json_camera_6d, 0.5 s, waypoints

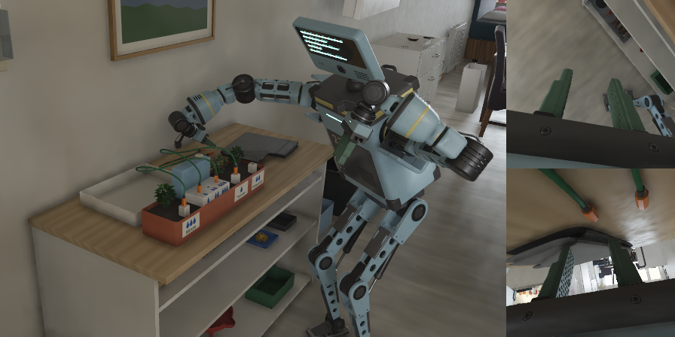R -192 -109 2352, 56 41 72, -64 -34 69, 41. L 250 -35 1534, -42 84 34, -8 -41 91, 43. Base. Camera 905, 5 -92 -40
{"right": {"position": [-0.192, -0.109, 2.352], "rotation": [-0.525, 0.848, -0.071, -0.638, -0.337, 0.693], "gripper": 0.041}, "left": {"position": [0.250, -0.035, 1.534], "rotation": [-0.903, -0.353, -0.244, -0.084, -0.412, 0.907], "gripper": 0.043}, "base": [0.000, 0.000, 0.000]}

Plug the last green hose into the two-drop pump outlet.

{"right": {"position": [-0.197, -0.070, 2.374], "rotation": [-0.437, 0.887, -0.147, -0.773, -0.287, 0.565], "gripper": 0.030}, "left": {"position": [0.250, -0.035, 1.534], "rotation": [-0.903, -0.352, -0.244, -0.084, -0.412, 0.907], "gripper": 0.043}, "base": [0.000, 0.000, 0.000]}
